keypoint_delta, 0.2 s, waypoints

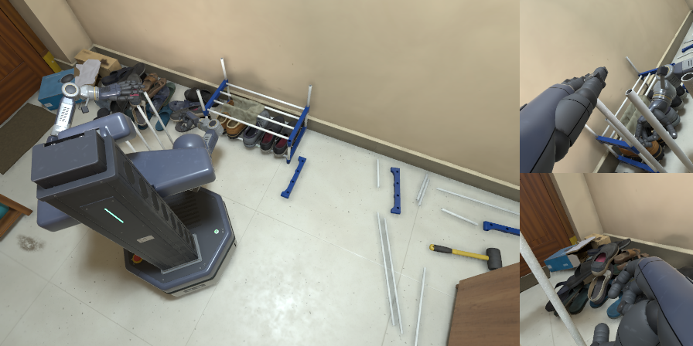R -499 1275 1005, -87 49 -10, -24 -22 94, 19, tips 17 23 106, 17 71 107, 7 43 74, -10 41 66, -22 39 59. L -656 1050 958, 45 88 14, -84 47 -27, 29, tips 56 -104 75, 26 -141 100, 4 -153 102, -17 -145 97, -40 -123 85. Base. Camera 1586, -5 88 48, 100 5 0

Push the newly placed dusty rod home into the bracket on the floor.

R499479497521531505516526512t500500500i500500500m500500499r500500500l500500500 L527497508498501500506496500t500499499i501497496 B500500500
